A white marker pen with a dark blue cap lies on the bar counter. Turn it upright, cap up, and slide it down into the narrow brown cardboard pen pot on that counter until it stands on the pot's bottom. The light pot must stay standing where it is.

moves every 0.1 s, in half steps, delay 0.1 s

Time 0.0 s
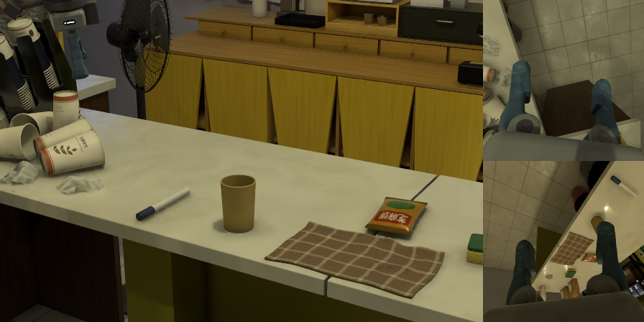C520 R433576565509599514480488597072e370526556 L345573632521592468414502448072e270529629

hold
R502510514503508501500
R505528536506520505500
R508552567509536510500
R510574591515552514500
R513590607518564517500
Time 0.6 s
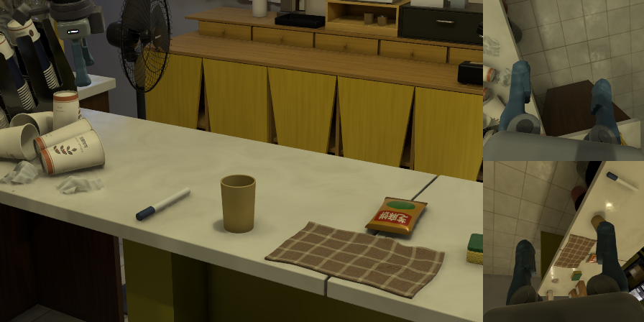C520 R435584575507598517499483599072e372527560 L345573632521592468414502448072e270529629

R513600613521572519500
R513604613523576520500
R514606611523580520500
R515608608526582521500
R514612605526586521500
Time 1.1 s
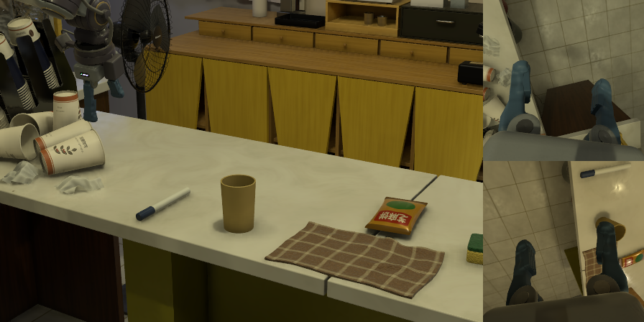C520 R438606599505596529554473580072e380534568 L345573632521592468414502448072e270529629

R514614598526590523500
R514616592526592523500
R513616582528594523500
R512618572528594523500
R513616561528596523500
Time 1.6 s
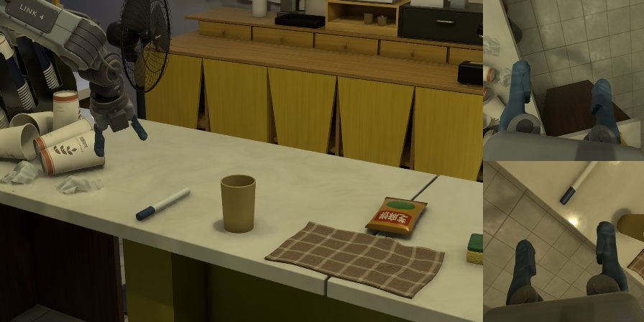C520 R441631618512590541595478522072e390545576 L345573632521592468414502448072e270529629

R512614551528596523500
R510606537526590523500
R508594525523580520500
R507574515519564515500
R505554509514548510500
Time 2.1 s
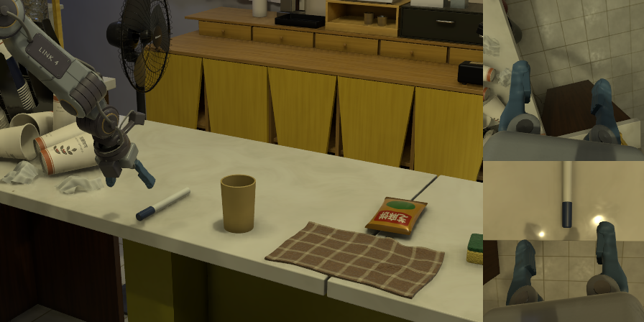C520 R443653626525586545591495458072e397558582 L345573632521592468414502448072e270529629

R503532503509530508500
R503516501
hold
hold
hold
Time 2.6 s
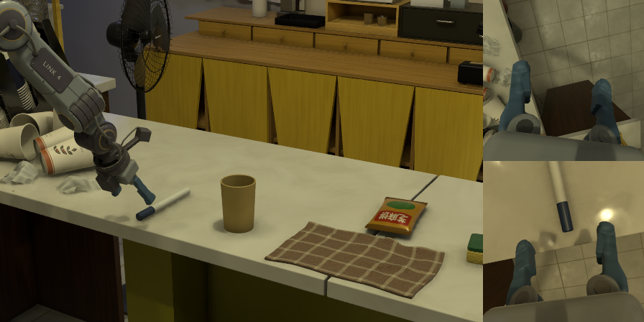C520 R443658627528585545585500447072e398561582 L345573632521592468414502448072e270529629

R507514508502500499482
R513530515502500499468
R518548524
R520552525499500498464
R518548524
R514538519500500500476
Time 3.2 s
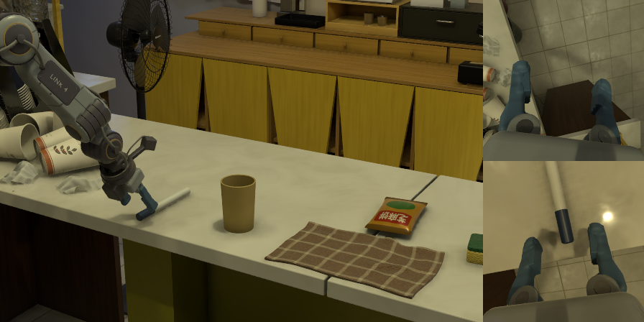C520 R446665631528585545585500447045e401572585 L345573632521592468414502448072e270529629

R511524513
R507514508
hold
hold
R500502500
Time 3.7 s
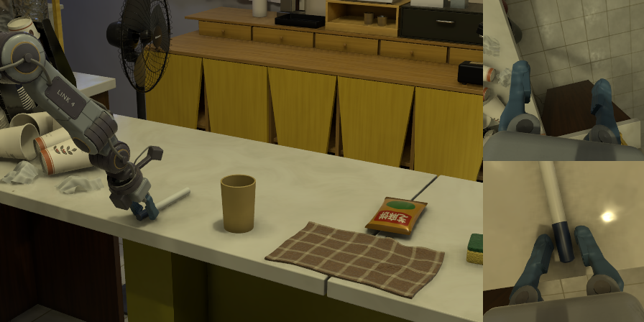C520 R448670633528585545585500447026e401576585 L345573632521592468414502448072e270529629

R500502500500500500474
hold
hold
hold
hold
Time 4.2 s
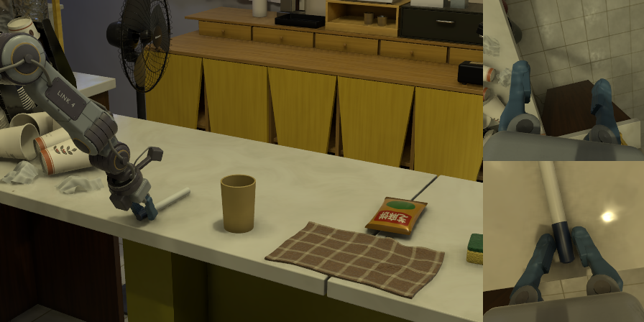C520 R448670633528585545585500447018e402576585 L345573632521592468414502448072e270529629

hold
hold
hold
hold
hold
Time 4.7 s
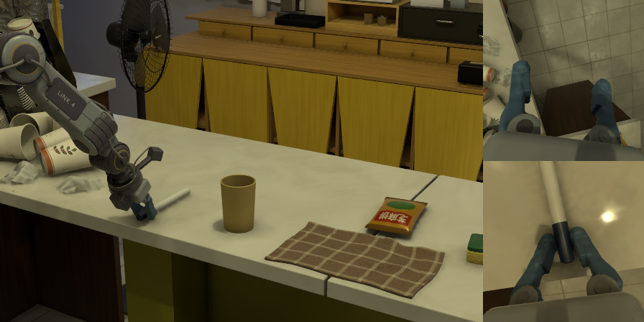C520 R448670633528585545585500447017e402576585 L345573632521592468414502448072e270529629

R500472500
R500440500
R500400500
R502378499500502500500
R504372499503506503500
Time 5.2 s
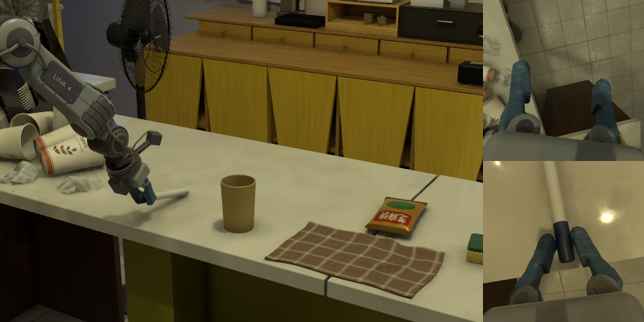C520 R448656633529584545584500446018e399565583 L345573632521592468414502448072e270529629

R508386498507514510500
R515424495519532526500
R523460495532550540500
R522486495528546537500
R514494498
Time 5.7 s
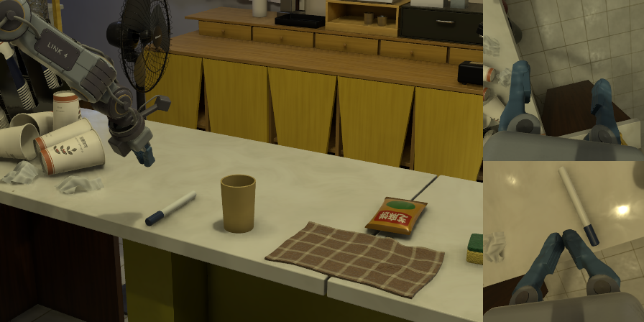C520 R451640632525582551567523430000e402556574 L345573632521592468414502448072e270529629

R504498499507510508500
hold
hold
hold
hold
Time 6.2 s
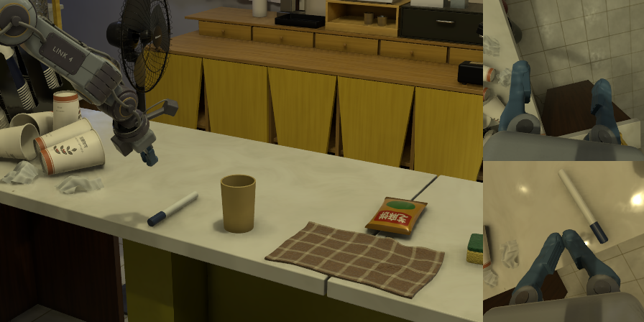C520 R452640632524582552563528428000e403556573 L345573632521592468414502448072e270529629

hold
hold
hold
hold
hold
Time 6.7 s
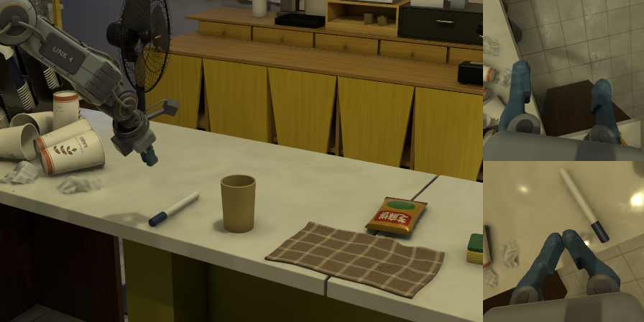C520 R452640632524582552563528428000e403556573 L345573632521592468414502448072e270529629

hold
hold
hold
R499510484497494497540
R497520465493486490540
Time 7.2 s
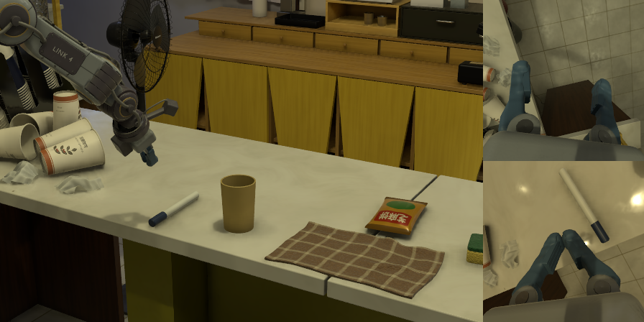C520 R452640632524582552564527428000e403556572 L345573632521592468414502448072e270529629

R498540446486474483540
R497554438482464476540
R498564446480460475540
R498566461482462476540
R500554479486470481540
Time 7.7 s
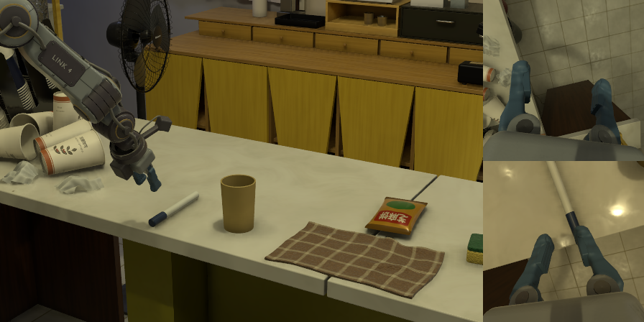C520 R451651621525584548582508444034e404559574 L345573632521592468414502448072e270529629

R501542491489478487539
R501522497493488492500
R500510500
hold
hold
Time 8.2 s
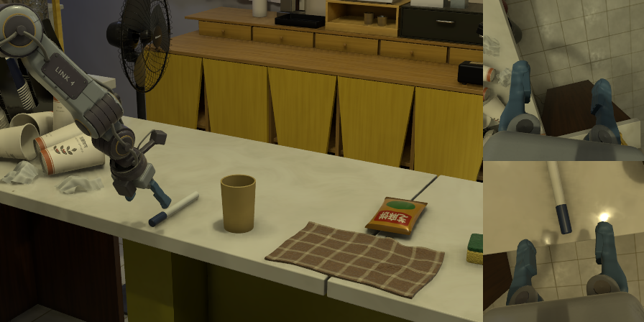C520 R451657619526585547588500452072e404563576 L345573632521592468414502448072e270529629

hold
R504518507500500500482
R509534516500500500468
R512552524
R515554527501502502460
R514550523501502502464
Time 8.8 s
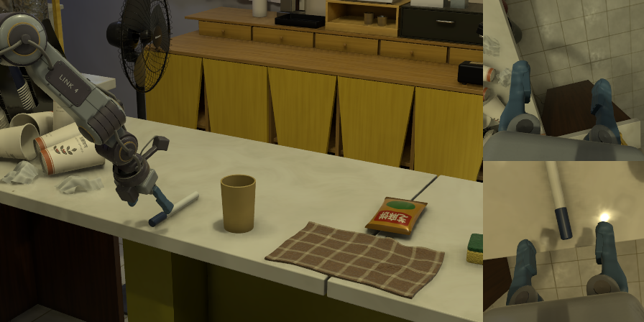C520 R453663622525585546588500452063e406570578 L345573632521592468414502448072e270529629

R512540519500500500467
R509526514
R505516509
R501508504
hold
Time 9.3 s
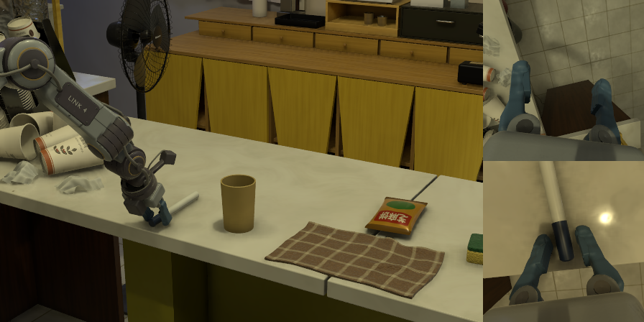C520 R455670626525585546588500452026e407578579 L345573632521592468414502448072e270529629

hold
R500500500500500500474
hold
hold
hold
hold
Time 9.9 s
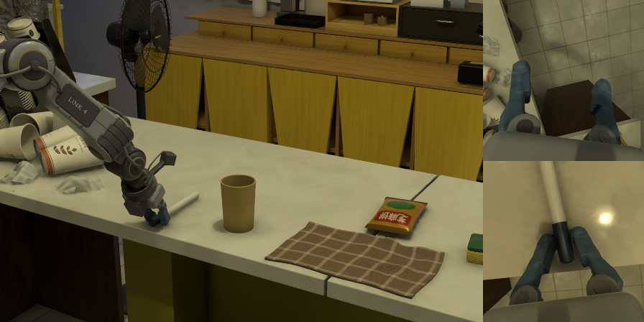C520 R455670626525585546588500452017e407578579 L345573632521592468414502448072e270529629

hold
hold
hold
hold
hold
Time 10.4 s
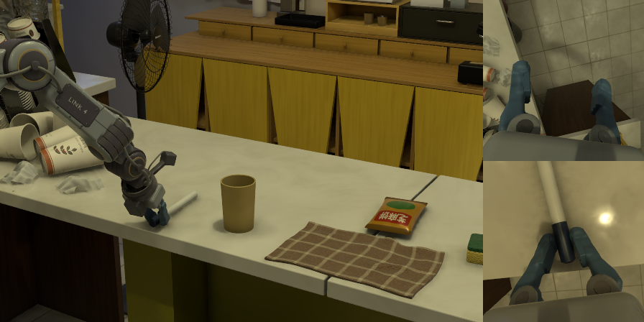C520 R455670626525585546588500452015e407578579 L345573632521592468414502448072e270529629

R500472500501502502500
R502442499504506505500
R508414500515526520500
R516402499528548537500
R523398499539564551500
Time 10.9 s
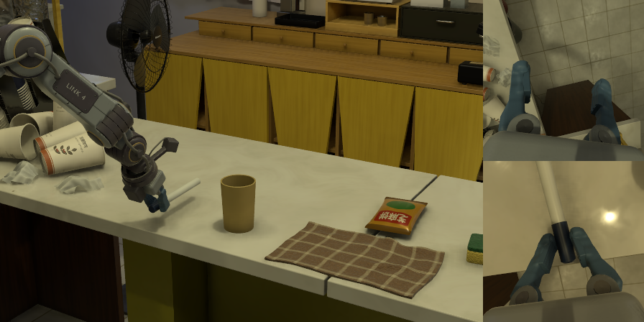C520 R456658626523584549580512441015e408568575 L345573632521592468414502448072e270529629

R531400499543568556500
R537406497543570558500
R542412495543570558500
R549420495543570558500
R553428494543570558500
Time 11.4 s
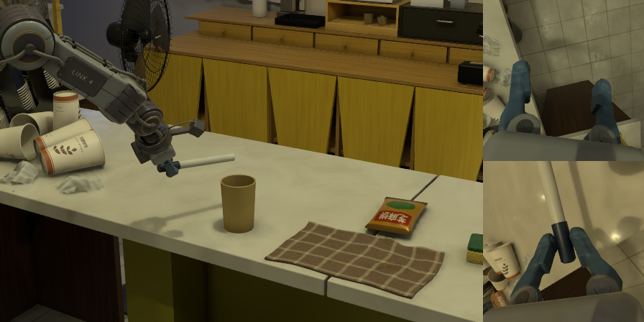C520 R464638625519574564527559424015e414562558 L345573632521592468414502448072e270529629

R556434493543572556500
R558440492543572556500
R560440491543572556500
R562438491545572555500
R562436489545572555500
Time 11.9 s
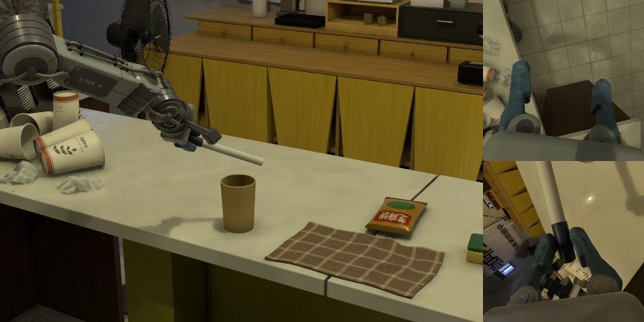C520 R477624623528562574460577450015e417565547 L345573632521592468414502448072e270529629

R560436490543570556500
R558440490543570556500
R554442491543570556500
R549448491543572556500
R546452492543572556500
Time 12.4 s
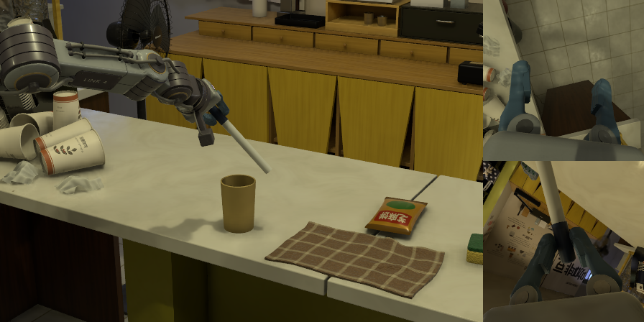C520 R489611621543553573418557507015e418567543 L345573632521592468414502448072e270529629

R539460492543572556500
R534468494541570556500
R523478495537564551500
R516486497533556544500
R508492498525544534500
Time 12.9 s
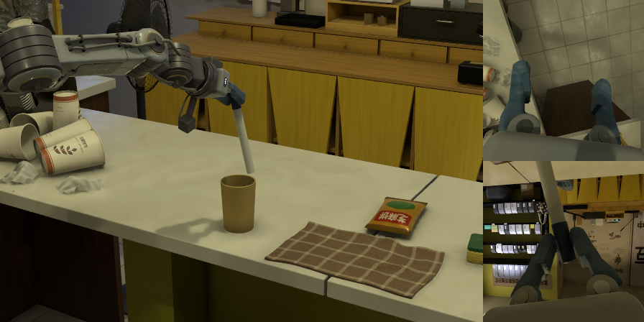C520 R496604620557552564421513560015e418567545 L345573632521592468414502448072e270529629

R504496499518532524500
R502498499511518513500
hold
hold
hold
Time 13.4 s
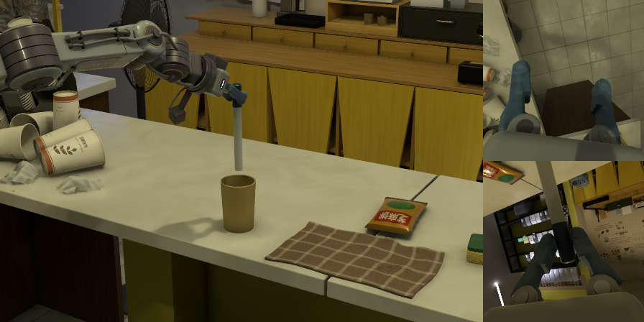C520 R496604619560553560430499571015e418567547 L345573632521592468414502448072e270529629

R500526500503500501500
R500554500
R500586500504500501500
R500604500
R500610500
R499604498
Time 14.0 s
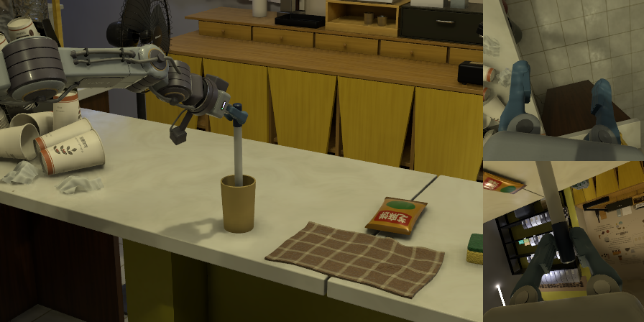C520 R496618620560553561430497571015e420575547 L345573632521592468414502448072e270529629

R499582498
R499560498
R498538501
R500522500
R500510500
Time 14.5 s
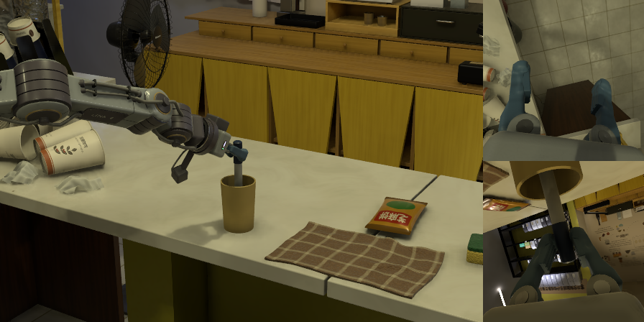C520 R496634620560552561430497571015e421582549 L345573632521592468414502448072e270529629

hold
hold
R500504500498500501513
hold
hold
hold
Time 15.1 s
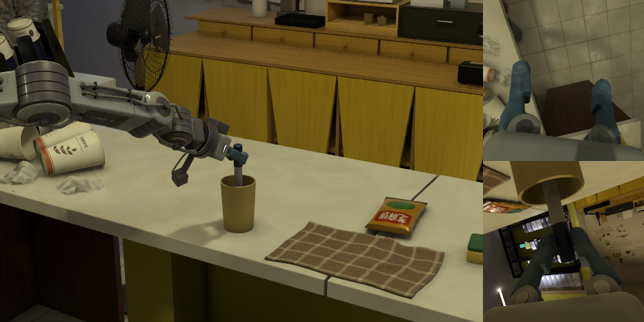C520 R496635619560553560430497571020e421582549 L345573632521592468414502448072e270529629

hold
hold
R497498499500500500515
R488488489
R475476474500500500525
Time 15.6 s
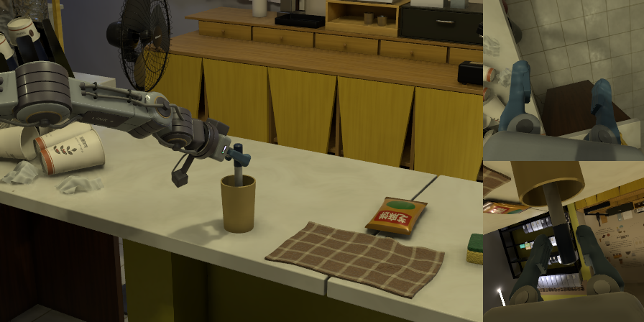C520 R496634619560553560430498571036e421581548 L345573632521592468414502448072e270529629

R458454453
R443438438
R438428438
R443432445
R456444461
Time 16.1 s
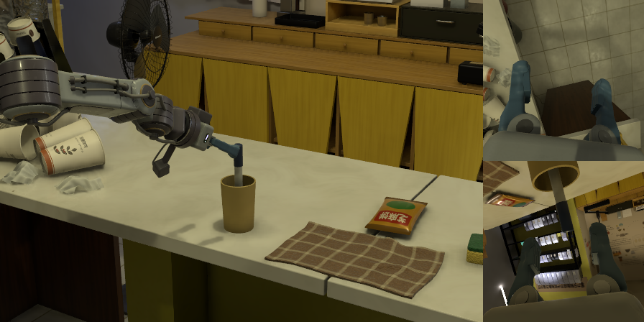C520 R486623609560553560430498572058e419575526 L345573632521592468414502448072e270529629

R471460474
R485478486
hold
hold
hold
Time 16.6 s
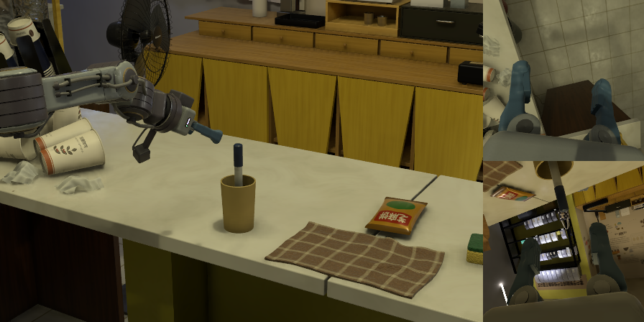C520 R481616604560553560430498571058e418576520 L345573632521592468414502448072e270529629

hold
hold
hold
hold
hold
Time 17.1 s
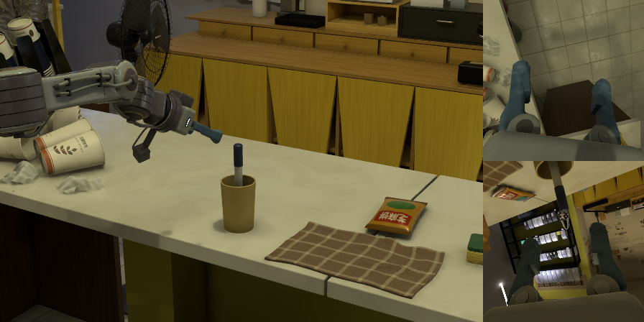C520 R481616604560553560430498571058e418576520 L345573632521592468414502448072e270529629

hold
hold
hold
hold
hold
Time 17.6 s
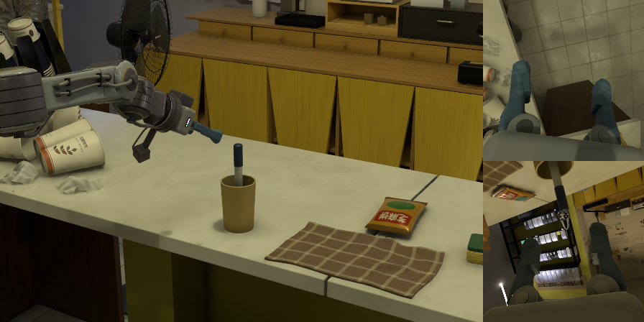C520 R481616604560553560430498571058e418576520 L345573632521592468414502448072e270529629

done
